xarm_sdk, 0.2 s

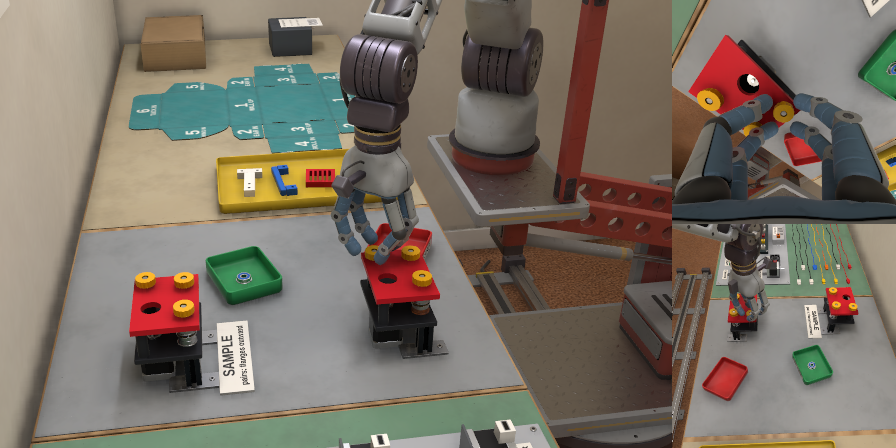R 636 455 925, 0 -1 -100, 73 -68 1, 23, tips 19 -20 147, 18 19 147, -18 15 146, -18 -15 147. Camera 839 1392 1502, -14 -86 -50, -99 16 0
arm.set_servo_cartesian([636.5, 455.5, 924.6, 179.7, 0.5, 47.3])
arm.set_gripper_position(153)
arm.move_thumb(18.6, -19.8, 146.9)
arm.move_index(18.4, 18.8, 147.0)
arm.move_middle(-18.4, 14.7, 146.4)
arm.move_ring(-18.4, -15.2, 146.7)

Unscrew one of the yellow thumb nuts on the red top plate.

arm.set_servo_cartesian([636.4, 455.5, 922.6, 179.7, 0.5, 17.3])
arm.set_gripper_position(123)
arm.move_thumb(18.6, -18.8, 146.9)
arm.move_index(18.4, 16.8, 147.0)
arm.move_middle(-18.4, 13.7, 146.4)
arm.move_ring(-18.4, -14.3, 147.0)
